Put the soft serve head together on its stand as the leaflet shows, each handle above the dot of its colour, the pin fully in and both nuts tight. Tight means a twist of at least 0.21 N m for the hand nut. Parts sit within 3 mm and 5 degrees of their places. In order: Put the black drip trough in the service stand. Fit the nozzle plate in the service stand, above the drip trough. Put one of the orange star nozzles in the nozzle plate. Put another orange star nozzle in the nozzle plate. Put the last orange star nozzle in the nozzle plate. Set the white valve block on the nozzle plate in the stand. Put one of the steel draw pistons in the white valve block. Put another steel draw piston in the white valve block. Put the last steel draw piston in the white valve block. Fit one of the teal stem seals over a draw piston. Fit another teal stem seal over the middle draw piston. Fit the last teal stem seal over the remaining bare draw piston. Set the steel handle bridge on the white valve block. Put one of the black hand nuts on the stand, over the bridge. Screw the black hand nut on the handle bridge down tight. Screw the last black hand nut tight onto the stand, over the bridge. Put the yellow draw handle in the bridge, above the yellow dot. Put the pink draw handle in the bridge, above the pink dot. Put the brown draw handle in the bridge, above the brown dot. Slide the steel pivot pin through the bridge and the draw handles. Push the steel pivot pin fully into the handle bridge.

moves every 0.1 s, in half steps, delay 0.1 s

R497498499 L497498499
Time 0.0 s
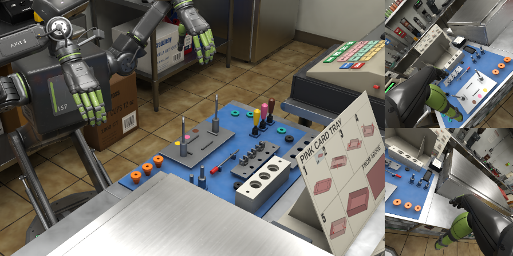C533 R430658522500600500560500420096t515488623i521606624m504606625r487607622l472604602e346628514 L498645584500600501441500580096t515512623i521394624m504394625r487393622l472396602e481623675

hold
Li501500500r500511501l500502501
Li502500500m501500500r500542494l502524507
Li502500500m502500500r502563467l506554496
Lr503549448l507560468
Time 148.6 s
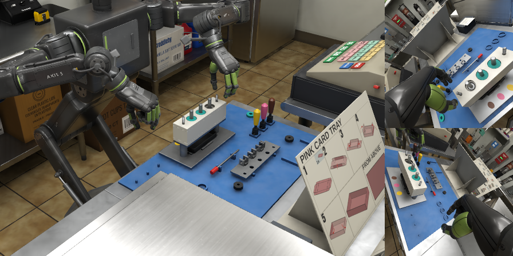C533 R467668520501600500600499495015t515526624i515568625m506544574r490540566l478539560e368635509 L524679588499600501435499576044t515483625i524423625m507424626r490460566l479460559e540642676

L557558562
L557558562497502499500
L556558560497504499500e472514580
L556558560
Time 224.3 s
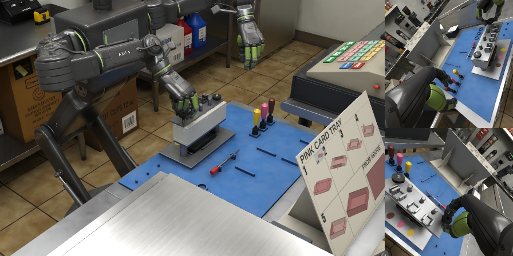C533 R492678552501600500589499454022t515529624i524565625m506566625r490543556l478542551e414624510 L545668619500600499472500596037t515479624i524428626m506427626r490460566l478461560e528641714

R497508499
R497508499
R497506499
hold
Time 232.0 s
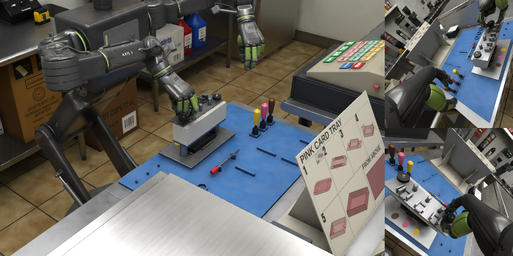C533 R491681556501600500587499451030t518528624i523569625m507576627r490540565l479539559e417624510 L545668619500600499472500596037t515479624i524428626m506427626r490460566l478461560e528641714

R475502479t498498500i500499500m499490498
R477500480i499495499m499491498
R508500470i499491498m500493498
R537500463i498488498m500499500
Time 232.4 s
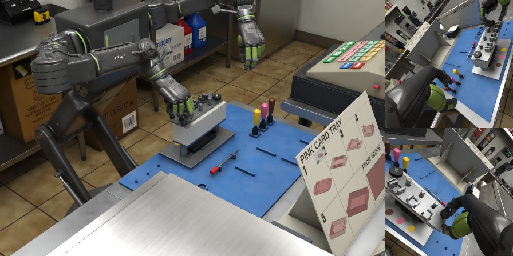C533 R488681551501600500587499451033t515525624i525578626m506568625r490540565l479539559e411625508 L545668619500600499472500596037t515479624i524428626m506427626r490460566l478461560e528641714

R537500484i499494499m500503501
R519500513i500500501r500500501
R511498528i500503500e528490510
R514498533i500502500m500501500e530490509
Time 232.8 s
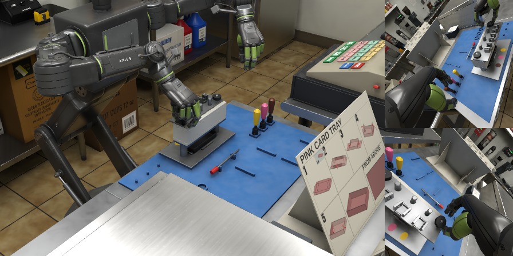C533 R494681547500600500587500451030t510523624i523567625m506568625r490540566l479539559e414626509 L545668619500600500472500596037t515479624i524428626m506427626r490460566l478461560e528641714

R525498528t509505500i500501500e535494512
R528498523t511509500
R496498526t510514499
R456498528t505514499
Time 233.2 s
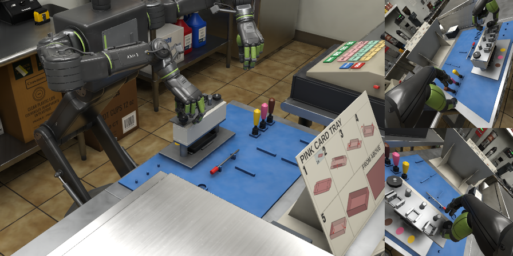C533 R497681553500600500587500451038t515516625i523569625m506569625r490540566l479539559e421625512 L544668619500600499472500596037t515479624i524428626m506427626r490460566l478461560e528641714

R449498512t500503500
R465496488
R476498478t497497500m500496499
R478500476t497497500m500492498
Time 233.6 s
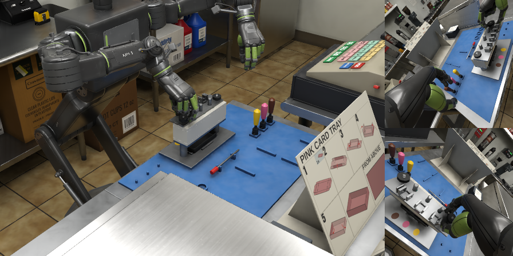C533 R491681555501600500587499451030t518528624i523569625m507576627r490540566l479539559e417625510 L545668619500600499472500596037t515479624i524428626m506427626r490460566l478461560e528641714

R475502479t498497500m500490498
R477502480
R508502470i498491499m500493498e491502497
R537500463i498488498m500499499e509500501
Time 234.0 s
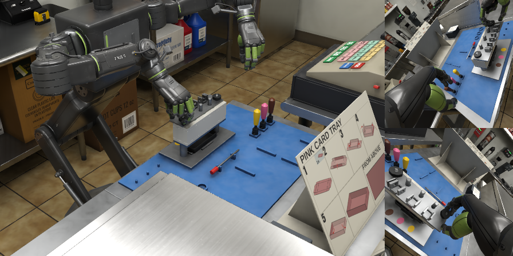C533 R488681551501600500587499451033t515525624i525577626m507568625r490540566l479539559e411626508 L545668619500600499472500596037t515479624i524428626m506427626r490460566l478461560e528641714

R537498484i499494499m500503500e523498506
R519498513i500501500m500504501e525496507
R511498528e528494508
R514498533
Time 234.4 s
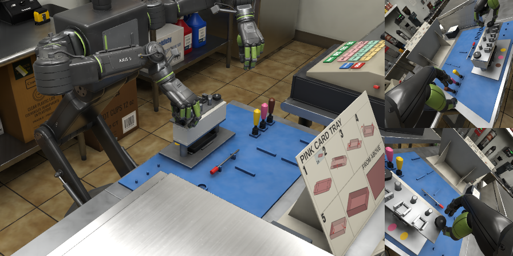C533 R494682547500600500587500451031t510522624i523567625m507568625r490540566l479539559e414626509 L545668619500600500472500596037t515479624i524428626m506427626r490460566l478461560e528641714

R525498528t509505500
R527498521t511509500
R496498526t510514499
R454498529t505514498
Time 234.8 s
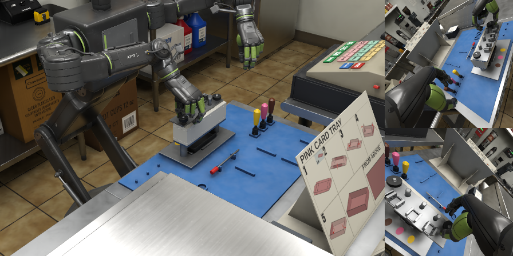C533 R497682553500600500587500451038t515516625i523569625m507569625r490540566l479539559e421625511 L544668619500600499472501596037t515479624i524428626m506427626r490460566l478461560e528641714

R449498512t500505499
R467498489t499500500
R476500478t497497501
R478500476t497496501m499492498e468500491
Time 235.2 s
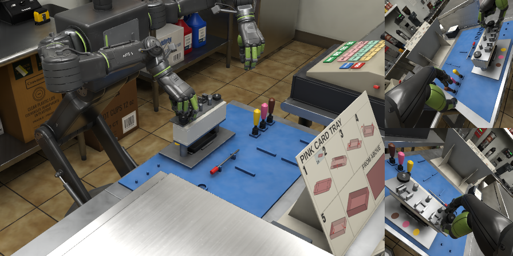C533 R491681555501600500587499451029t518529623i523569625m507576627r490540566l479539559e417625510 L545668619500600499472500596037t515479624i524428626m506427626r490460566l478461560e528641714

R475500479m498490498e469498493
R477500480i499495500m499491498
R508500470i499491499m499494498
R538500461i499488499m500501500
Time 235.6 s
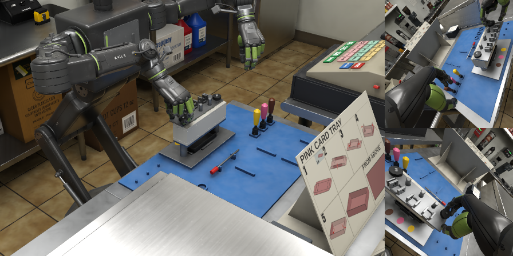C533 R488681551501600500587499451033t515525624i525578626m506567625r490540566l479539559e411625508 L545668619500600499472500596037t515479624i524428626m506427626r490460566l478461560e528641714

R533500471i499494499
Ri500501500m501503501
R499498498
hold
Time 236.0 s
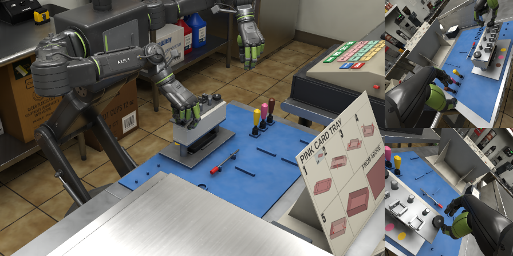C533 R493682545500600501587500451028t515524624i523567625m506568625r490540566l479539559e412627508 L545668619500600499472500596037t515479624i524428626m506427626r490460566l478461560e528641714

R497498503
R500498515
R504498526
R509498531
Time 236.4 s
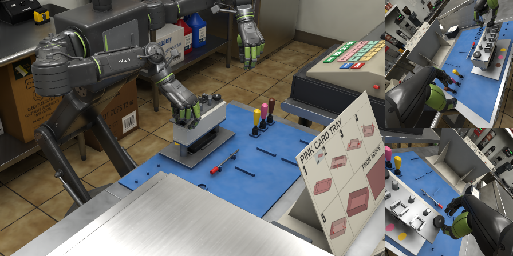C533 R493682546500600500587500451029t513525624i524569625m506569625r490540566l479539559e413627509 L545668619500600500472500596037t515479624i524428626m506427626r490460566l478461560e528641714

R516498533t506500500
R525498528t510503500e535492512
R528498523t513508500e533490513
R496496526t512513499e513492507
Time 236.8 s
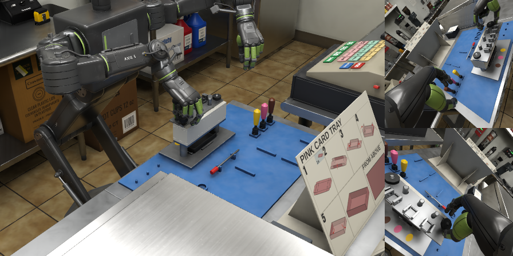C533 R496682552500600500587500451040t509514625i524569625m506569625r490540566l479539559e419626511 L544668619500600500472500596037t515479624i524428626m506427626r490460566l478461560e528641714

R457498530t506514498e489492497
R449498512t500505499
R465496490t499501500
R476500478t496498501
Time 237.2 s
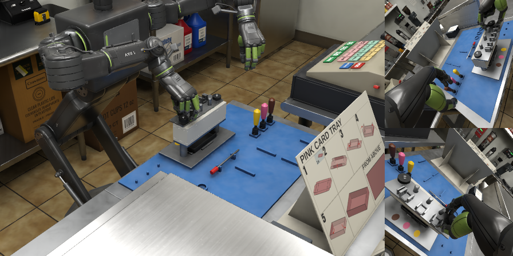C533 R492682556501600500587499451028t520528623i524569625m507573626r490540566l479539559e418624511 L545668619500600499472500596037t515479624i524428626m506427626r490460566l478461560e528641714

R478500476t497497501m499492498
R475502479t498497501m499490498
R480502481m499491498
R508500470t499499500i498490499m499493498
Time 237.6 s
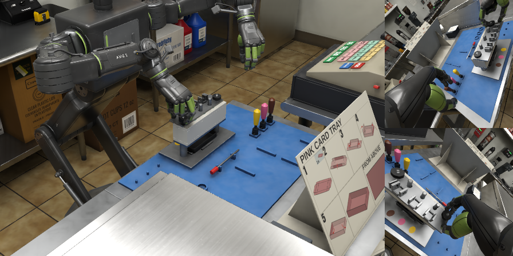C533 R488681552501600500587499451034t516525624i525577626m507571626r490540566l479539559e412625509 L545668619500600499472500596037t515479624i524428626m506427626r490460566l478461560e528641714

R536500462i498488499m500499500
R536500482i499493499m500503501
R519498515i500501500
R511498530m500503500
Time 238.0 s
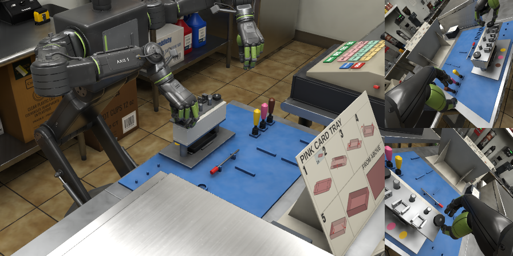C533 R493682546500600500587500451028t514523625i523566625m506567625r490540566l479539559e413627509 L545668619500600499472501596037t515479624i524428626m506427626r490460566l478461560e528641714

R514498533t506502500e530490509
R525496528t510505500e538490515
R527496521t512509500e533494513
R495498525t510514499e509496503
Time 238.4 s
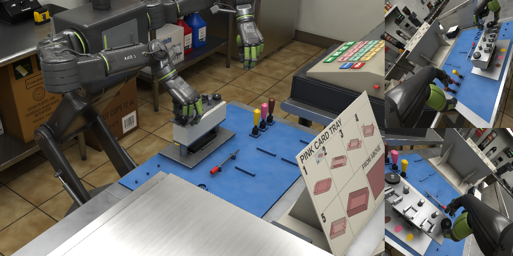C533 R496682552500600500587500451040t510514625i524569625m506569625r490540566l479539559e419625511 L544668619500600500472500596037t515479624i524428626m506427626r490460566l478461560e528641714

R454498529t504514498e489494497
R449498512t500504499e477500493
R467496489t499500500e472502490
R476500478t497496501m500495499e472504492
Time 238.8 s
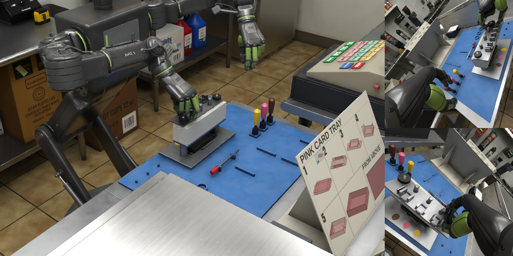C533 R492682556501600500587499451027t519529624i524569625m506574626r490540566l479539559e418624511 L545668619500600499472500596037t515479624i524428626m506427626r490460566l478461560e528641714

R478500476t497496501m499491499e470504491
R475500479m499490498e470504491
R480500481m500491498
R508500470i498490499
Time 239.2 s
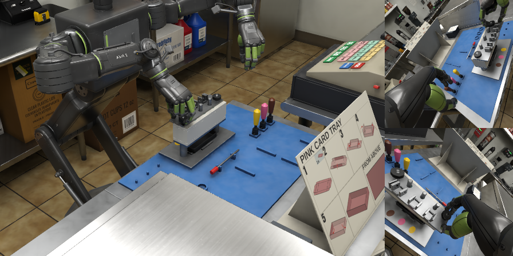C533 R488681552501600500587499451034t516525625i525577626m506571626r490540566l479539559e412625509 L545668619500600499472500596037t515479624i524428626m506427626r490460566l478461560e528641714

R536500462i498488498m501500500
R536500482i499494499m500503501
R519500515i500501500
R511498530
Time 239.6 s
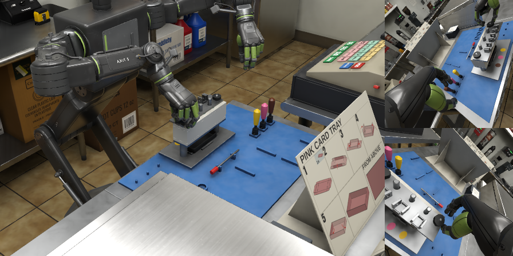C533 R493682546500600500587500451028t514524625i523566625m507567625r490540566l479539559e413626509 L545668619500600500472500596037t515479624i524428626m506427626r490460566l478461560e528641714

R514498533m500501500
R525498528t509505500i500501500e538492515
R527498521t511509499e534492515
R495498525t510514499e513494507
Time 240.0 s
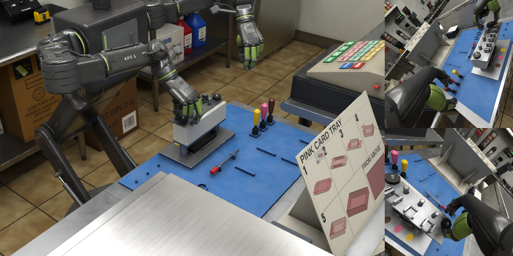C533 R496682552500600500587500451040t510514625i524569625m506569625r490540566l479539559e419625511 L544668619500600500472500596037t515479624i524428626m506427626r490460566l478461560e528641714

R454498529t504514498e489494497
R449498512t500504499e474496491
R467496487t499500500
R476500478t497497501
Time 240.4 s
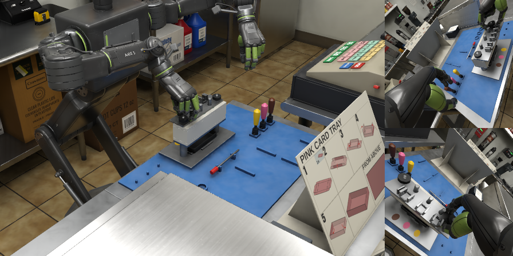C533 R492682556501600500587499451028t519529623i523569625m507574626r490540566l479539559e418624511 L545668619500600499472500596037t515479624i524428626m506427626r490460566l478461560e528641714

R478500477t497496501m499492498
R475500481m499490498
R479500479i499494499m499491497
R507500469i498490499m499493498
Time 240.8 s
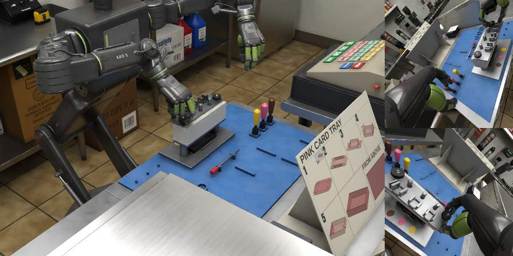C533 R488681552501600500587499451034t516525624i525577626m507571626r490540566l479539559e412625509 L545668619500600499472500596037t515479624i524428626m506427626r490460566l478461560e528641714

R536500460i498488499m499500500
R533500471i499494499m500503501
Ri500501500m501504501
hold
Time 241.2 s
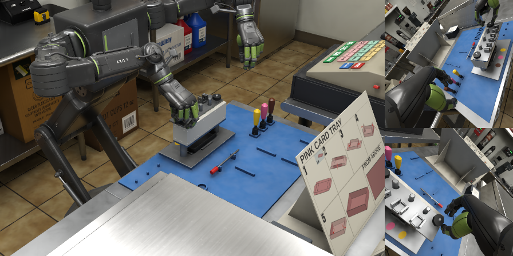C533 R493682545500600501587500451027t515524625i523566625m505567625r490540566l479539559e412627508 L545668619500600499472501596037t515479624i524428626m506427626r490460566l478461560e528641714

R498498501
Ri500501500
hold
hold
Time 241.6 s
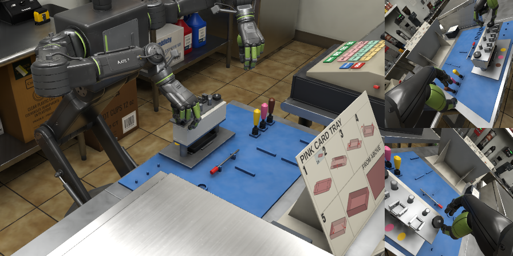C533 R493682545500600500587500451030t515524625i523569625m507569625r490540566l479539559e412627508 L545668619500600499472500596037t515479624i524428626m506427626r490460566l478461560e528641714

R500498513
R502498527
R508498533e528488510
R514498533t506500500
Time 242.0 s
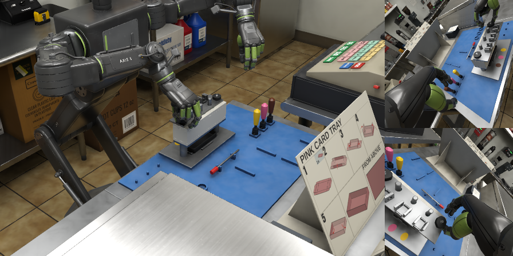C533 R494682548500600500587500451031t509523624i523569625m507569625r490540566l479539559e414627509 L545668619500600500472500596037t515479624i524428626m506427626r490460566l478461560e528641714

R526496530t510503500
R529496525t513507500
R496496528t513513499
R457498530t508515498
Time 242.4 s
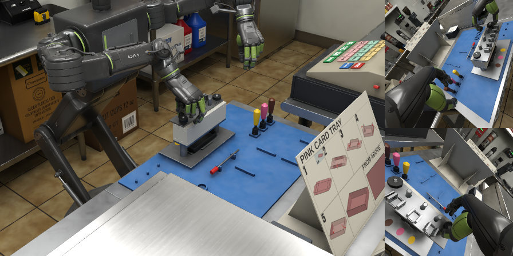C533 R497682554500600500587500451035t517519625i523569625m507569625r490540566l479539559e421625511 L545668619500600499472501596037t515479624i524428626m506427626r490460566l478461560e528641714

R451498511t501505499
R467496487t499501500
R476500476t496498501m499495499
R478500476t496497501m499492498
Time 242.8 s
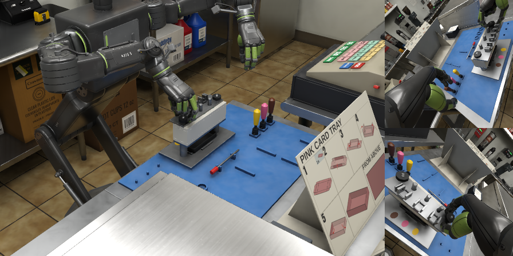C533 R490681555501600500587499451030t518528624i523569625m507576627r490540566l479539559e417625510 L545668619500600499472500596037t515479624i524428626m506427626r490460566l478461560e528641714

R475500479i500499500m499490498e470498492
R476500482t499498500i499495499m499489497
R495502483i497491499m499491498
R516502491500498500500t500496500i497492499m499499499
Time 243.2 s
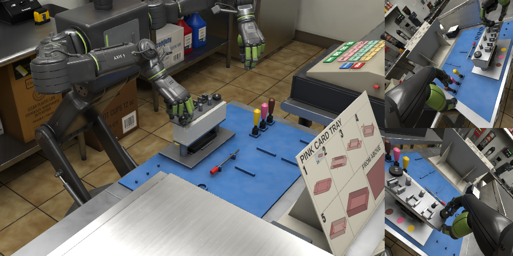C533 R488681551501600500587499451033t515525624i526578626m506567624r490540566l479539559e411625508 L545668619500600499472501596037t515479624i524428626m506427626r490460566l478461560e528641714

R518500498500486500500i497493499m500506501
R511498503500476500500i499497499m501507501
R503498503500470500500i500501500m501505501
R501498502500470500500i501503500
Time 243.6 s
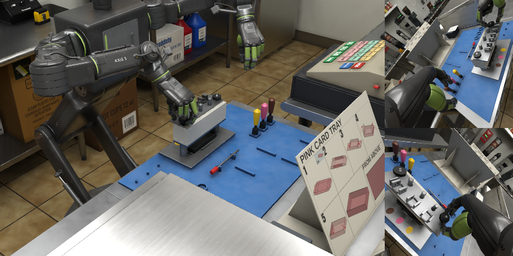C533 R491682551501600500593500462034t515521624i523569625m506571625r490540566l479539559e411626508 L545668619500600499472500596037t515479624i524428626m506427626r490460566l478461560e528641714

R501498502502470499500
R501498504502468499500i501502500
R499498504499468498500e482500497
R499498504499472498500
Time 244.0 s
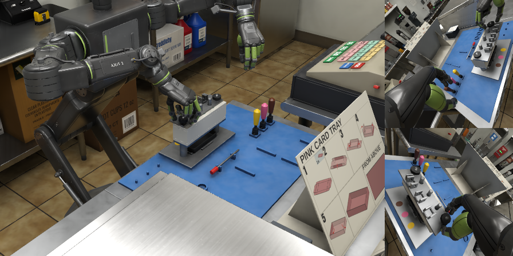C533 R492682551500600501599500485036t515521624i524572625m506573625r490540566l479539559e407629507 L545668619500600499472500596037t515479624i524428626m506427626r490460566l478461560e528641714

R499498503500484500500
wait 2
R498498501
hold
Rt500505500i500496500m500495500
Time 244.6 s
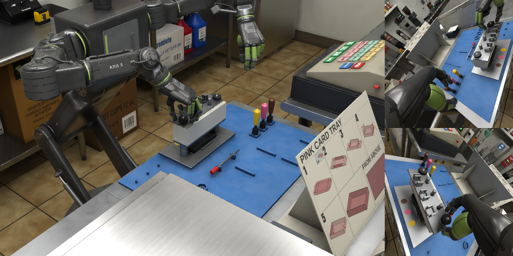C533 R492682552501600500600499495037t515521624i524573625m506573625r490540566l479539559e406628507 L545668619500600499472500596037t515479624i524428626m506427626r490460566l478461560e528641714

hold
Rt500505500i500495500m500495500
Rt500504500i500496500m500495500
Rt500499500i500496500m500495500
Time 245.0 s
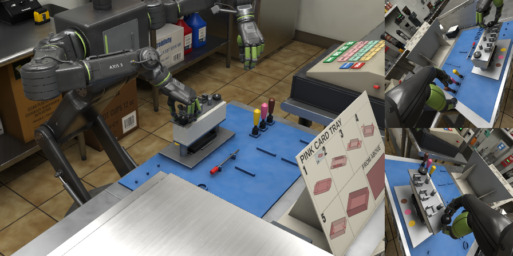C533 R492682552501600500600499495027t515525624i524568625m506567625r490540566l479539559e406628507 L545668619500600499472500596037t515479624i524428626m506427626r490460566l478461560e528641714

Ri500495500m500495500
Ri500495500m500499500
Rt500502500i499500500m500499500
Rt501514497i499495498m500494497r500500498l500500499
Rt502525492i498490496m499488495r500500497l500500497
